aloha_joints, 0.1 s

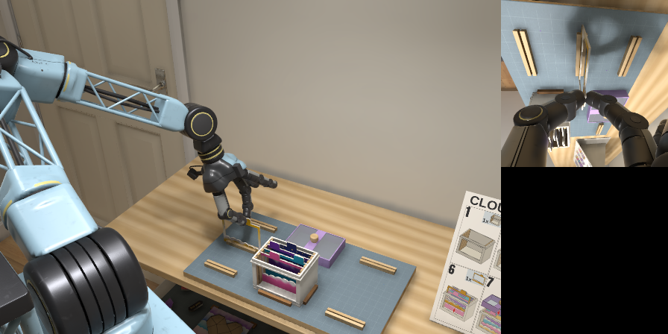R joints -88 66 -68 117 -120 -44 152, 567 281 928, 21 -29 -93, 94 33 11, 0, tips 0 -11 176, 30 123 158, 0 10 178, -30 121 160. Torso joints 575. Base. Camera -124 -613 1767, 54 66 -53, 76 -65 -4
[-1.543, 1.148, -1.183, 2.043, -2.099, -0.765, 2.648, 0.00, 0.000, -0.011, 0.176, 0.030, 0.123, 0.158, 0.000, 0.010, 0.178, -0.030, 0.121, 0.160, 0.575, 0.000, 0.000, 0.000]

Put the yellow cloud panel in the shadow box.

[-1.544, 1.145, -1.190, 2.042, -2.105, -0.771, 2.649, 0.00, 0.000, 0.010, 0.164, 0.030, 0.116, 0.164, 0.000, -0.022, 0.158, -0.030, 0.114, 0.166, 0.575, 0.000, 0.000, 0.000]
